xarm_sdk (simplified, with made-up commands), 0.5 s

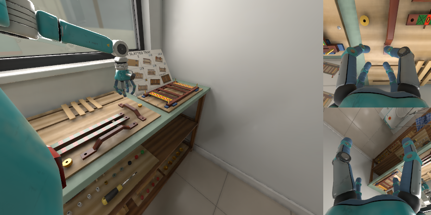R 445 -61 394, 0 0 -100, 0 100 0, 126, tips 0 -73 123, 72 0 123, 0 72 123, -72 0 123. L 422 573 86, -1 0 -100, -71 -71 1, 46, tips 0 29 123, 30 0 123, 0 -30 123, -30 0 123. Base. Head 42 32. Camera 144 60 331, 63 57 -53, 67 -74 0
right.set_servo_cartesian([444.9, -61.2, 393.9, 180.0, -0.1, 180.0])
right.set_gripper_position(850)
right.move_thumb(0.0, -72.6, 123.2)
right.move_index(72.4, 0.0, 123.3)
right.move_middle(0.0, 72.4, 123.3)
right.move_ring(-72.4, 0.0, 123.3)
left.set_servo_cartesian([422.1, 572.8, 85.6, 179.7, 0.6, -45.2])
left.set_gripper_position(308)
left.move_thumb(0.0, 29.3, 123.4)
left.move_index(29.8, 0.0, 123.4)
left.move_middle(0.0, -29.8, 123.4)
left.move_ring(-29.7, 0.0, 123.4)
base.move(0.0, 0.0, 0.0)
head.move(41.9, 31.9)

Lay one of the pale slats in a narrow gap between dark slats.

right.set_servo_cartesian([444.1, -61.1, 394.2, 180.0, 0.0, 180.0])
left.set_servo_cartesian([319.1, 679.1, 80.9, 179.7, 0.6, -44.7])
left.set_gripper_position(309)
left.move_thumb(0.0, 29.8, 123.2)
left.move_index(29.4, 0.0, 123.4)
left.move_middle(0.0, -29.4, 123.4)
left.move_ring(-29.4, 0.0, 123.5)
base.move(-0.1, 0.0, 0.0)
